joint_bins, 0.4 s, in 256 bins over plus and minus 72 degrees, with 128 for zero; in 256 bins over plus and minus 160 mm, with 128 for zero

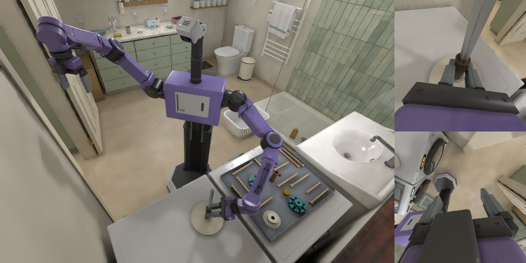R joints 169 37 27 63 68 159 114, 430 -414 580, 0 0 -100, 0 -100 0, 94. L joints 62 52 102 70 -22 -68 108, 591 207 88, 14 -84 -53, -99 -16 0, 27. Torso joints 824. Base. Camera 995 202 1022, -70 -13 -70, -22 97 4

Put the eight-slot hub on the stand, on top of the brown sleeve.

128 128 128 128 128 128 128 255 128 128 128 128 128 128 128 157 128 128 128 128
